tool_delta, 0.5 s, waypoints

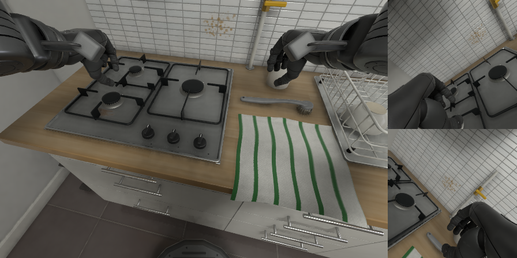R 190 221 355, -5 94 35, -12 -35 93, 25, tips 15 27 124, 21 67 125, 4 67 125, -12 68 121, -27 69 110. L -189 220 354, 5 94 35, -13 35 -93, 14, tips 15 -26 124, 15 -67 125, 7 -43 74, -10 -40 66, -22 -40 59. Base. Head 0 45. Camera 611, 0 76 65, 100 0 0

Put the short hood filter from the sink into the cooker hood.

R500500500500500500499t500500500m500500500l499499500 L500500500500500500501t500500500i499500500m500501499r500500500l500500500 B468413497
